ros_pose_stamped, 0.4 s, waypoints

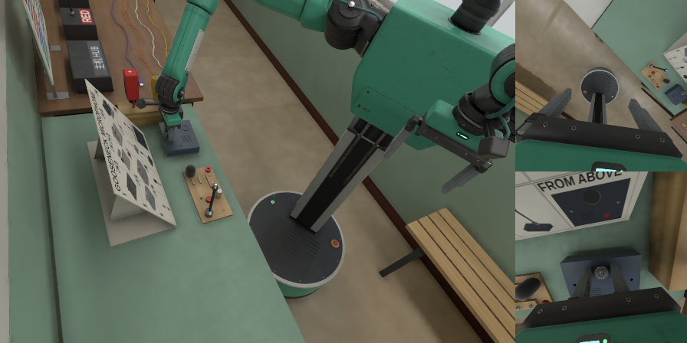R 318 -633 53, 0 0 -100, -52 -86 0, 36. L 421 52 536, 0 0 -100, 0 -100 0, 110. Base. Camera 919 -108 866, -63 -16 -76, -51 83 25
right_pose: {position: {x: 0.3178, y: -0.6330, z: 0.0534}, orientation: {x: 0.964, y: -0.268, z: -0.002, w: 0.000}}
right_gripper: {position: 0.0355}
left_pose: {position: {x: 0.4212, y: 0.0521, z: 0.5356}, orientation: {x: -1.000, y: 0.000, z: 0.001, w: 0.001}}
left_gripper: {position: 0.1100}
base: {forward: 0.0000, left: 0.0000, turn_left: 0.000}

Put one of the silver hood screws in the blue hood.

right_pose: {position: {x: 0.3181, y: -0.6309, z: 0.0718}, orientation: {x: 0.963, y: -0.268, z: -0.002, w: 0.000}}
left_pose: {position: {x: 0.4212, y: 0.0523, z: 0.5356}, orientation: {x: -1.000, y: 0.000, z: 0.001, w: 0.001}}
